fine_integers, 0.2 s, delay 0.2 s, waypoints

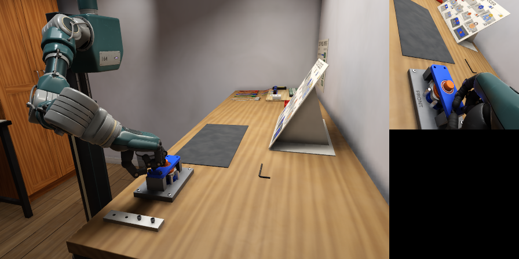R 540 -444 53, 11 14 -98, 64 74 18, 3, tips 17 34 105, 20 58 108, 7 44 70, -10 41 62, -21 40 56. Base. Camera 832 -896 318, -35 89 -30, 94 35 -6
53980,-44399,5340,10723,28837,2680,255,1740,3385,10516,1957,5832,10754,676,4449,7028,-1001,4102,6205,-2127,4032,5586,0,0,0

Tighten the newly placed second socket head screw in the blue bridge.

53987,-44344,5398,10720,28827,2685,0,1060,3765,10584,2574,5269,10728,673,4445,6990,-1007,4099,6174,-2126,4037,5550,1,9,4
